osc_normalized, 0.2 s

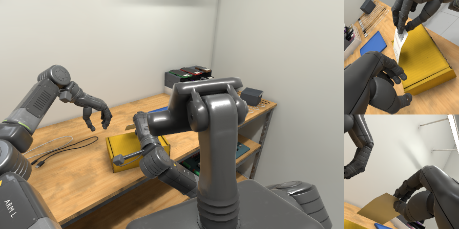R 579 4 990, 90 -10 -42, 42 -5 91, 0, tips 16 40 124, 25 49 125, 7 51 125, -10 43 56, -22 42 51. L 626 141 974, 0 0 -100, -9 100 0, 26, tips 15 -26 124, 21 -67 126, 4 -67 125, -12 -68 122, -27 -70 109. Base. Camera -82 164 1384, 80 -36 -47, -40 -92 3

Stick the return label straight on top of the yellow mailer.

[0.002, 0.011, -0.051, -0.001, 0.002, -0.014, 1.00, 0.000, 0.000, 0.000, 0.000, 0.000, 0.000, 0.000, 0.000, 0.000, 0.000, 0.000, 0.000, 0.000, 0.000, 0.000, 0.000, 0.000, 0.000, 0.000, 0.000, 0.000, 0.46, 0.000, 0.000, 0.000, 0.000, 0.000, 0.000, 0.000, 0.000, 0.000, 0.000, 0.000, 0.000, 0.000, 0.000, 0.000, 0.000, 0.000, 0.000]
